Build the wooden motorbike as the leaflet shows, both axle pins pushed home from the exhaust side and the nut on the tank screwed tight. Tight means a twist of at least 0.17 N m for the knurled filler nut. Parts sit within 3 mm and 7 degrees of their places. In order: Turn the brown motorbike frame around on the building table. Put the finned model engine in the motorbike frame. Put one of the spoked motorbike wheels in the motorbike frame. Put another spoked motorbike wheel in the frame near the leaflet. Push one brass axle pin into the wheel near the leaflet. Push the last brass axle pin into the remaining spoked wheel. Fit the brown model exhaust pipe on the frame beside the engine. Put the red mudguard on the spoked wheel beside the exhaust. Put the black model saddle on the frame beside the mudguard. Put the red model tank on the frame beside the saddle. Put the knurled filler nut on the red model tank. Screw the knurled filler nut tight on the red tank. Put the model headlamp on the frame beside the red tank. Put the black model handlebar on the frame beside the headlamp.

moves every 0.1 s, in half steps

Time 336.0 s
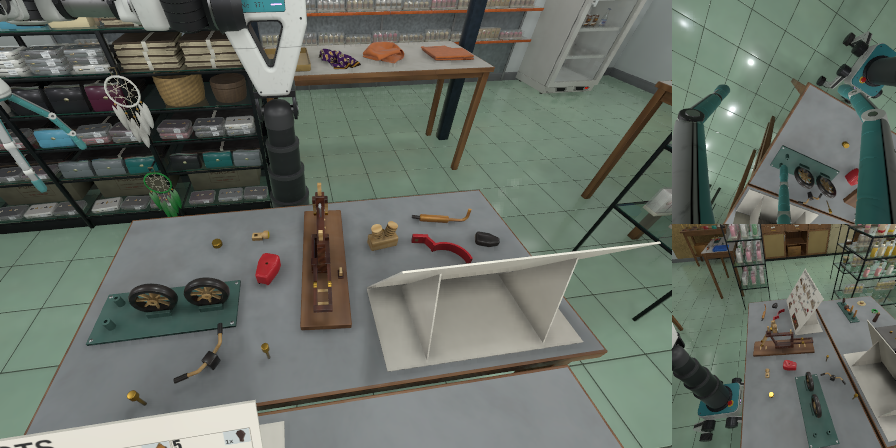C544 R335590386500600500599500512175t500404700i583548700m417548700e305527472

R504496503
R536498499t500506500i495497500m505497500
R589498493t500512500i490494500m510494500
R640498486t500512500i490494500m510494500
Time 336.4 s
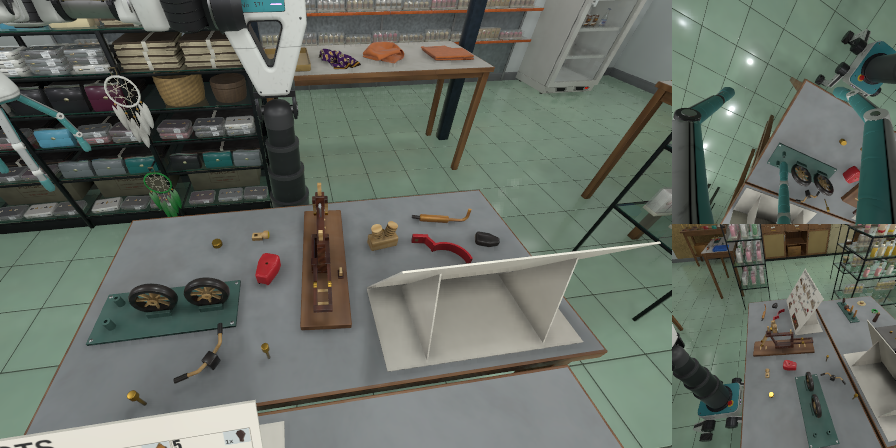C544 R339591385500600500599500512165t500411700i577544700m423544700e305528470

R666498483500502500500t500511500i491495500m509495500
R672498482t500511500i490495500m510495500
R673498484t500511500i491495500m509495500
R673498484500502500500t500511500i491495500m509495500e545524378
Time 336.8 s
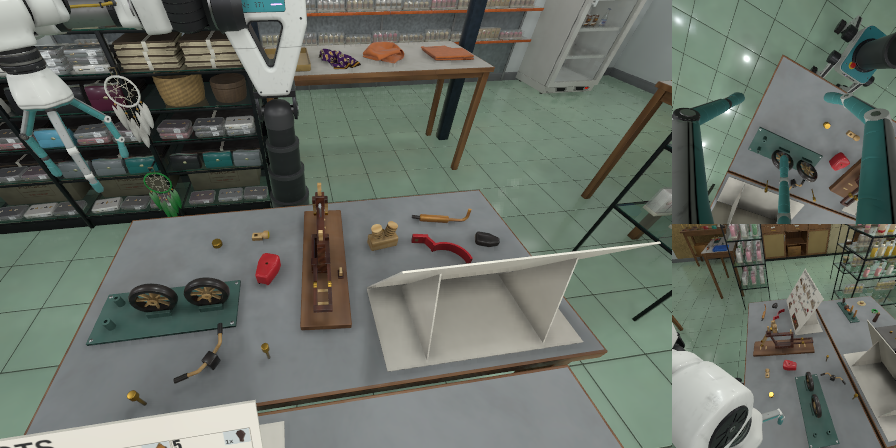C544 R370591381500600500599500511132t500428700i563537700m437537700e310532452

R672498482t500511500i491494500m509494500
R670498483500502500500t500511500i491494500m509494500
R670500483t500511500i490494500m510494500
R673500484499502498500t500511500i490495500m510495500
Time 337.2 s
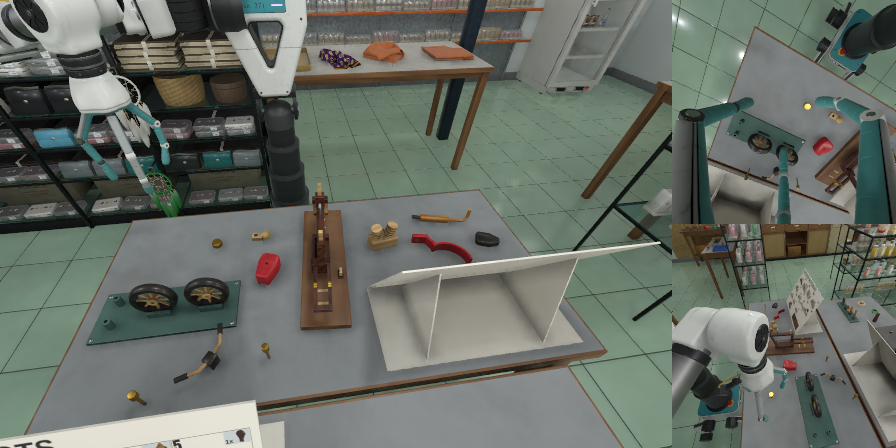C544 R398591378499600500599501510103t500443700i551529700m449529700e322536429

R673502484t500511500i490495500m510495500
R673500484499502498500t500512500i490494500m510494500
R671502485t500512500i490494500m510494500e619494397
R671502485499502498500t500512500i490494500m510494500e621478408
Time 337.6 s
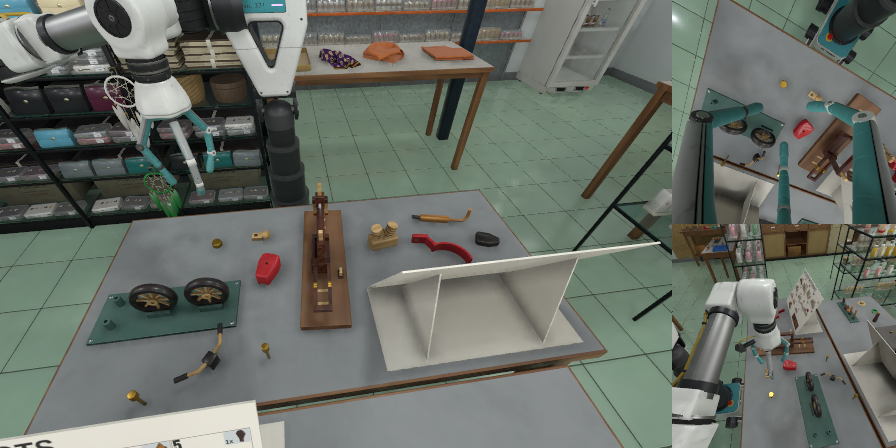C544 R427592375499600500600501509072t500459700i538522700m462522700e341539408

R670502483t500512500i489494500m511494500e632476415
R670504483499504498500t500506500i489494500m511494500e639492425
R670504483t500506500i495497500m505497500e646502434
R670506483i495497500m505497500e646500446
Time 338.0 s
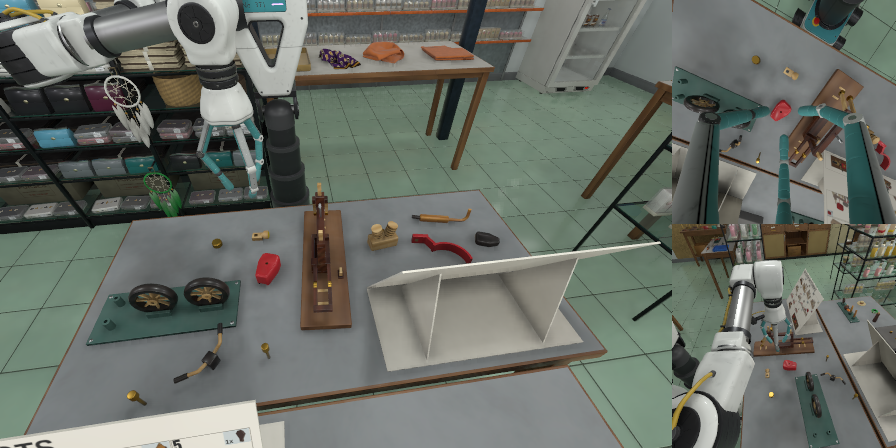C544 R455592371499600501600501508049t500470700i527516700m473516700e365536394

R671508485t500509498i490494497m510494497
R669510484497502499500t500501500i498499500m502499500
R664512484
R635524489i504502501m496502501
